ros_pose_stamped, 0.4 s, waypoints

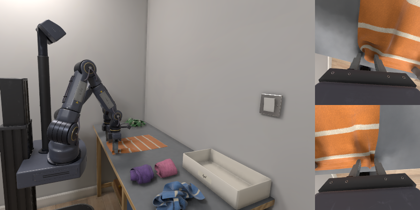R 342 -85 779, 0 0 -100, 1 -100 0, 40. L 340 106 780, 0 1 -100, 21 -98 -1, 39. Base. Camera 87 -1167 1231, 44 89 -14, 90 -44 4
right_pose: {position: {x: 0.3419, y: -0.0852, z: 0.7791}, orientation: {x: 1.000, y: 0.004, z: 0.001, w: 0.001}}
right_gripper: {position: 0.0400}
left_pose: {position: {x: 0.3397, y: 0.1056, z: 0.7797}, orientation: {x: -0.994, y: -0.106, z: -0.003, w: 0.004}}
left_gripper: {position: 0.0393}
base: {forward: 0.0000, left: 0.0000, turn_left: 0.000}

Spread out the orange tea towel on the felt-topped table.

right_pose: {position: {x: 0.3424, y: -0.0855, z: 0.7796}, orientation: {x: 1.000, y: 0.004, z: 0.001, w: 0.000}}
right_gripper: {position: 0.0000}
left_pose: {position: {x: 0.3401, y: 0.1056, z: 0.7800}, orientation: {x: -0.995, y: -0.098, z: 0.001, w: 0.002}}
left_gripper: {position: 0.0003}
base: {forward: 0.0006, left: -0.0003, turn_left: 0.000}
